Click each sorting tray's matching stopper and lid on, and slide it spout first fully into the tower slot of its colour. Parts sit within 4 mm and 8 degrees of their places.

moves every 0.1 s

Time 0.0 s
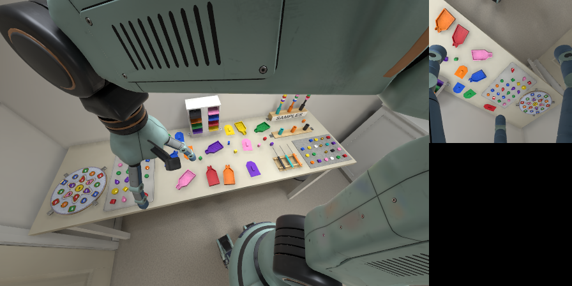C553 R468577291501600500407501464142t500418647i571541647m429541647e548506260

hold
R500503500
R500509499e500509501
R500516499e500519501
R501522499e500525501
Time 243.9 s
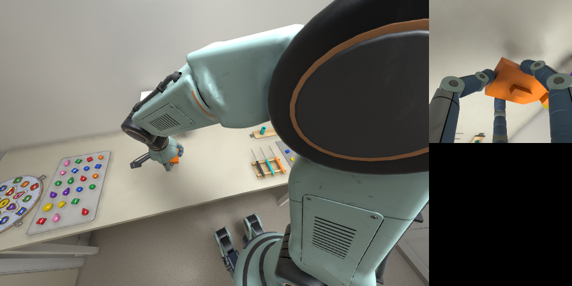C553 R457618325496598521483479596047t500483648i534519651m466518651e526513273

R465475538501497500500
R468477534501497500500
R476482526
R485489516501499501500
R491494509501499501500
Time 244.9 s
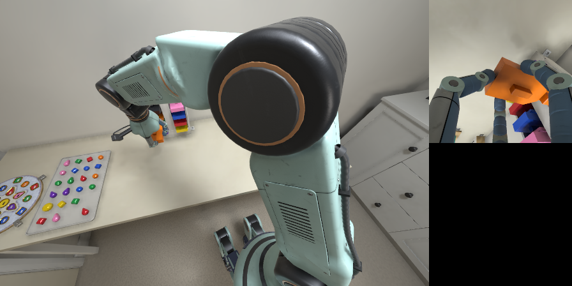C553 R444608341494598520479479595047t500483648i534519651m466518651e515520281

R498500519497500503500
R497500526
R495500529
R494501528501500501500
R494501527
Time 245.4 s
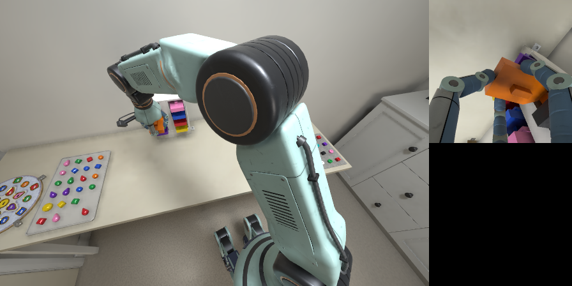C553 R441609354492598518479480596047t500483648i534519651m466518651e511525288

R494501525
R494501524
R494500522
R496500517501500500500
R498500513
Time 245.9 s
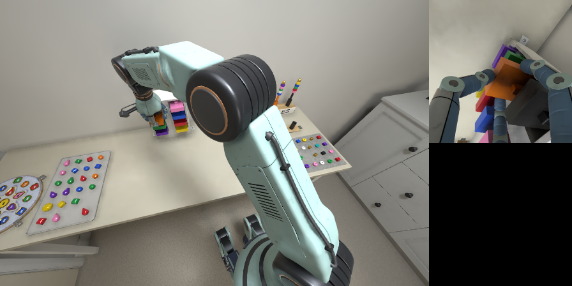C553 R439609366492598519479480596047t500483648i535518651m467519651e506533295

R499500507
hold
hold
hold
Rt500509499i503502500m494503500
Ri505503500m492505500
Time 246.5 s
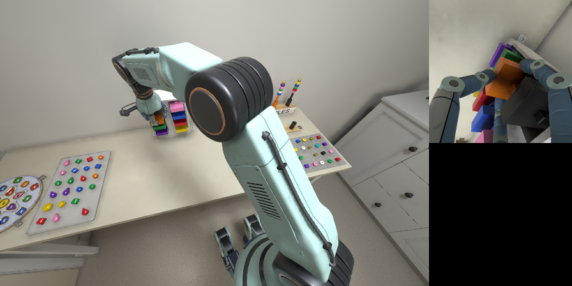C553 R438609367492598519479480596047t500484648i536518651m467519651e506534296

Ri505503500m491505500
Rt500503499i503501500m497502500
R500500500i499499500m502499500
Rm504498500
Ri497498500
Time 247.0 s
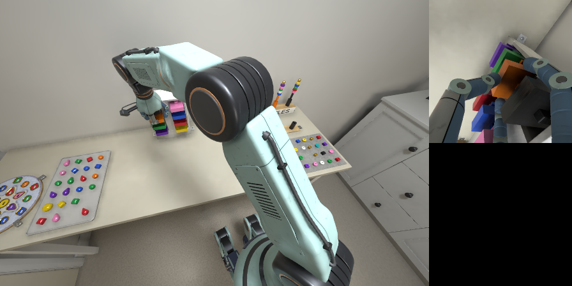C553 R439609367492598519480480596047t500492646i538519651m463521651e506534296

Ri498499500m502499500
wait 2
Rt500507497i503504498m496502498
Rt500505498
Ri503504498
Ri504503498m497502498
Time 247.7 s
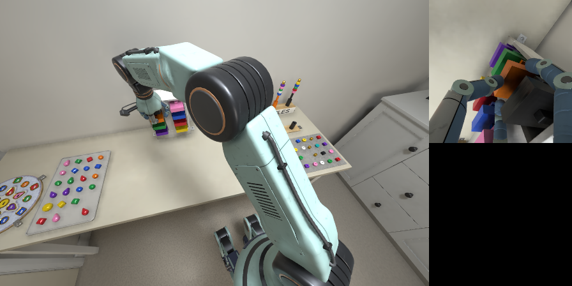C553 R439609367492598519480480596048t500496644i540523649m460523649e506534296

Rt500499500i502502498m499501498
Ri500501498m500500498
Ri498499498m502499498
Rm502499499
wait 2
R500501501504500501500
R500503502508500502500
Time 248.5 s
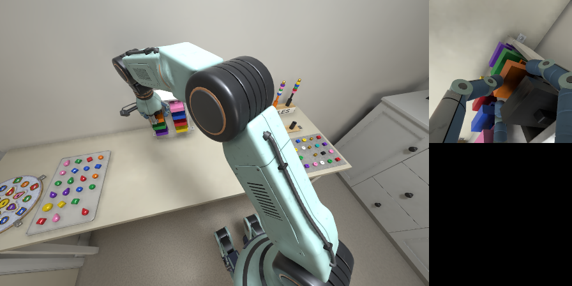C553 R439609367491597521480477595047t500495644i539523647m461522647e506533295

R499503502509500502500
R499502502508500502500
R500502501505500501500
Rt500501500
R501501497t500501501
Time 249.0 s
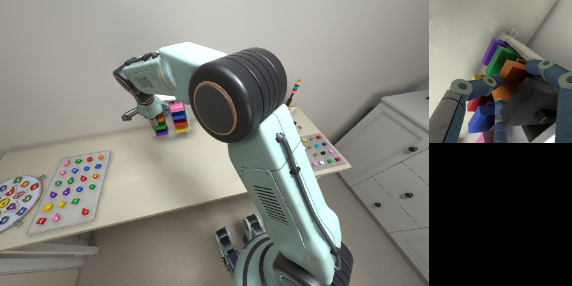C553 R438610368489594532480466592048t500495645i539523647m461522647e508530292

R502500491
R503500483
R505500479t500500499
R505500482
R503500487
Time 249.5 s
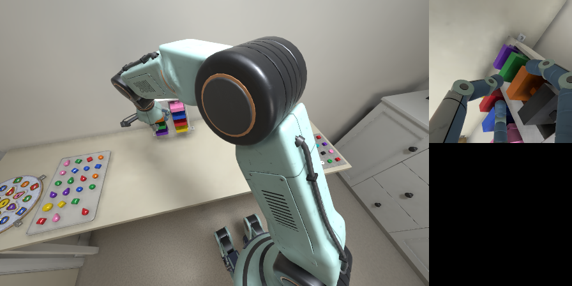C553 R440610360489594532480466592047t500496645i539523647m461522647e511525288

R501500494
hold
hold
R501497496t500487502i489494500m510494500
R502493491t500462502i499500500m501500500
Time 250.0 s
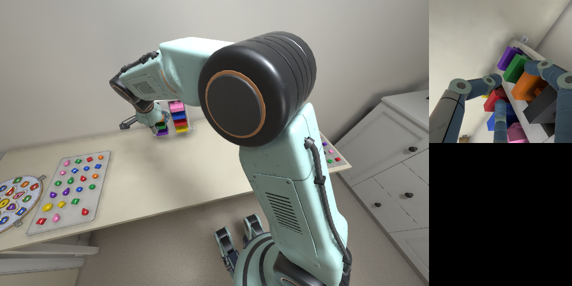C553 R441609357489594532480466592046t500489646i535520647m465520647e512524286

R504487483t500456502i508505500m492505500
R505484479t500465500
R504485482m491505500
R503491488
R501496494
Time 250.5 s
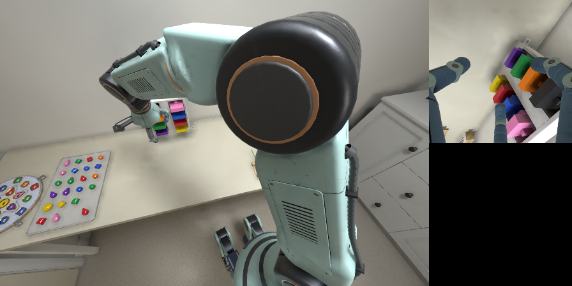C553 R443603349489594532480466592089t500448647i545526647m455526647e517519281

hold
hold
hold
Rt500513500i493496500m507496500
Rt500505503
Rt500506503
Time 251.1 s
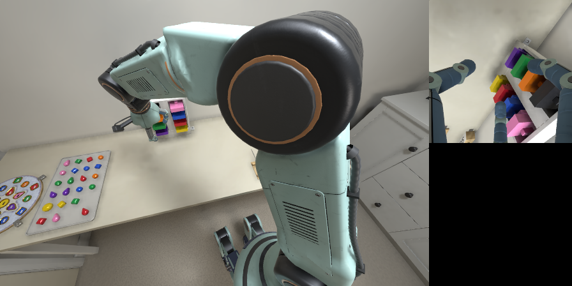C553 R443603349489594532480466592077t500454648i540523647m460523647e517519281

Rt500506503
Rt500508502
Rt500510501
Rt500511500
Rt500512499
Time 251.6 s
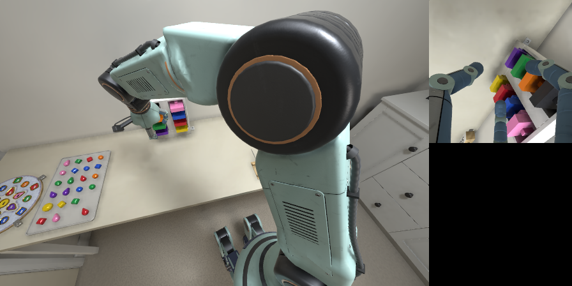C553 R443603349489594532480466592066t500467651i539523647m461523647e517519281

Rt500512499
Rt500512498
Rt500512498
Rt500512497
Rt500511497
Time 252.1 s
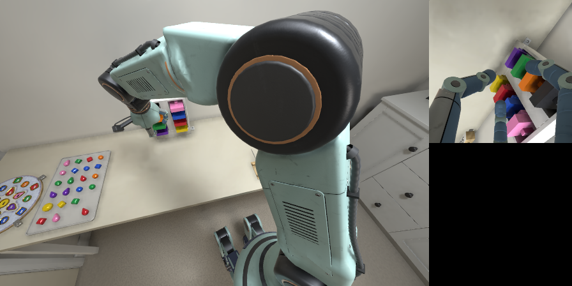C553 R443603349489594532480466592054t500486648i539523647m461523647e517519281

R499501503503500501500t500511497
R498502508506500502500t500508498
R497503514510500503500
R496504519513500503500t500502499
R496504521515500503500
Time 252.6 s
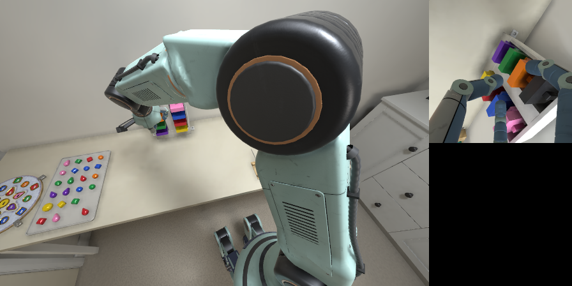C553 R441604356485587547482451585047t500496645i539523647m461523647e517519280

R495505521516500504500
R495505519514500504500
R496504518512500503500
R496503517511500502500
R496503515509500502500
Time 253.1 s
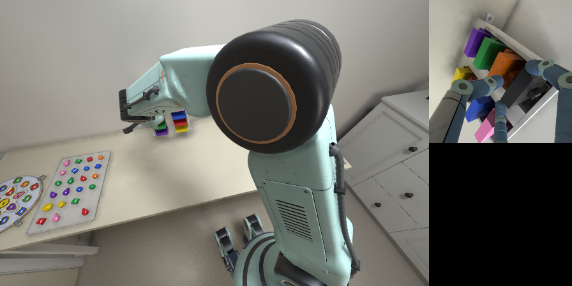C553 R438606367481573566485431571047t500496644i539523647m461523647e515521282

R497502512
R498500509503500501500
R499500505
Rm499504500
R501501498i500501500m499507500
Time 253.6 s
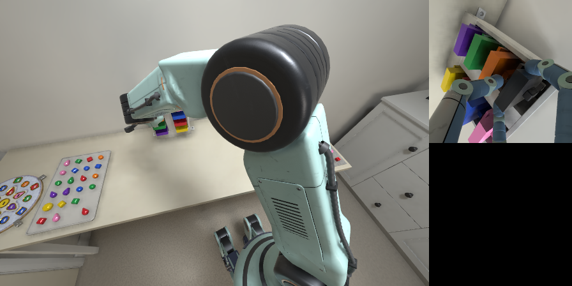C553 R438606370480569569486428568046t500496644i539522647m461520646e513522284

R502501493m499510501
R504500484m498510501
R505500478m499502500
R505499481m500496500
R503500488m501494500
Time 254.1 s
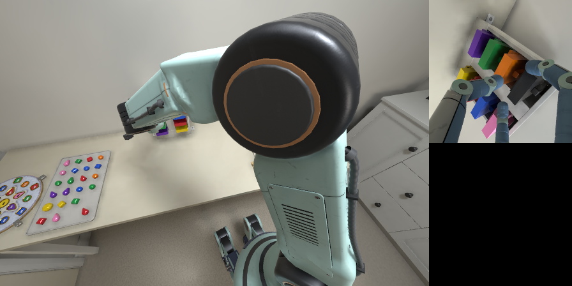C553 R440606361480569569486428568049t500496644i539523647m460526647e516519280

R501500494m501495500
hold
hold
hold
R501498496t500473503i495497500m506497500
R502496490t500458503i505503500m495503500
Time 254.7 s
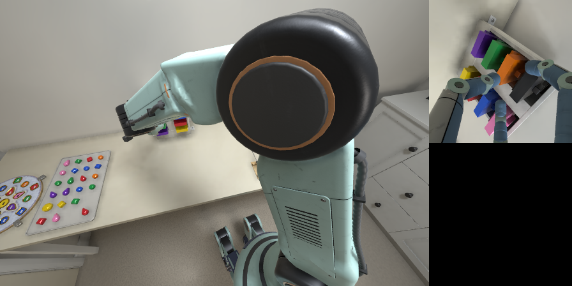C553 R440605359480570569486428568053t500483647i537522647m463522647e517518279

R504492482t500458502i508504500m492504500
R505489476t500473499
R506488474
R505488474
R505488474
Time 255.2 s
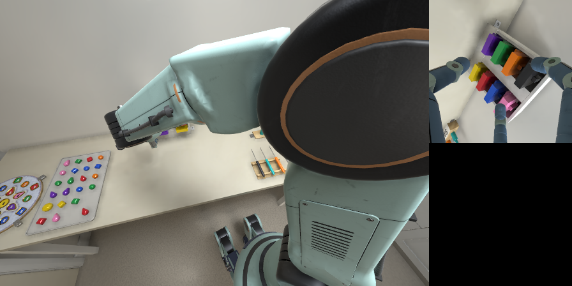C553 R443600346480569569486428568090t500447647i546526647m454526647e523513272

R505489475
R504491480
R503494487
R502498494
R500499498
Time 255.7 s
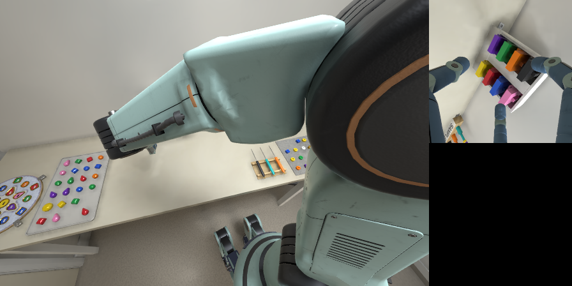C553 R444596338480569569486428568090t500447647i546526647m454526647e528511269

hold
hold
hold
hold
hold
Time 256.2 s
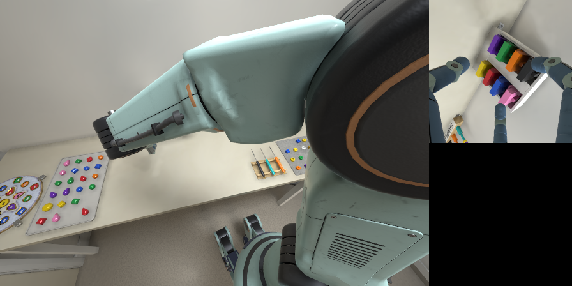C553 R444596338480569569486428568090t500447647i546526647m454526647e528511269

hold
hold
hold
hold
hold
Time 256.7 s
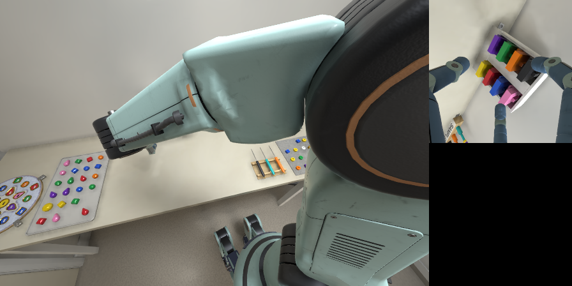C553 R444596338480569569486428568090t500447647i546526647m454526647e528511269

done
